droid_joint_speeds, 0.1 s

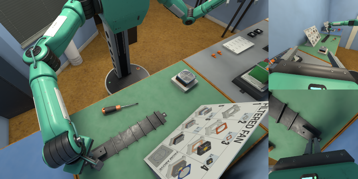R joints 81 47 -83 47 -95 87 -46, 727 -549 60, 0 1 -100, 72 -70 -1, 8. L joints 23 46 29 99 -70 90 -54, 542 465 325, 52 -83 -18, -85 -48 -23, 110. Torso joints 617. Base. Camera 884 -405 630, -49 27 -83, 53 85 -4

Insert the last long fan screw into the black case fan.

[0.07, 0.02, 0.01, 0.04, 0.00, 0.08, 0.02, 1.00, 0.00, 0.00, 0.00, 0.00, 0.00, 0.00, 0.00, 0.00, 0.000, 0.000, 0.000, 0.00]
